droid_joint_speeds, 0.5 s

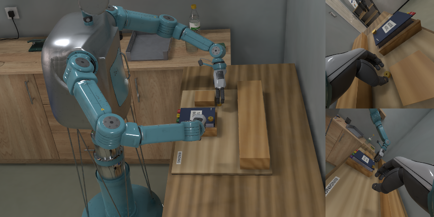R joints 64 60 -77 85 135 -52 -81, 475 -233 1001, 7 34 -94, 19 92 34, 21, tips 15 29 125, 24 64 126, 6 65 125. L joints 68 29 -84 56 111 -54 -70, 542 162 895, 0 0 -100, -17 98 0, 32, tips 15 -23 125, 24 -70 126, 6 -71 125. Torso joints 401. Base. Camera 599 -1634 2138, -15 80 -58, 99 11 -10

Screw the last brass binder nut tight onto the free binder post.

[0.00, 0.00, 0.00, 0.00, 0.00, 0.00, 0.00, 0.78, 0.000, 0.000, 0.000, 0.000, 0.000, 0.000, 0.000, 0.000, 0.000, -0.09, -0.08, 0.04, -0.16, 0.01, 0.03, -0.12, 0.66, 0.000, 0.000, 0.000, 0.000, 0.000, 0.000, 0.000, 0.000, 0.000, 0.000, 0.000, 0.000, 0.000]
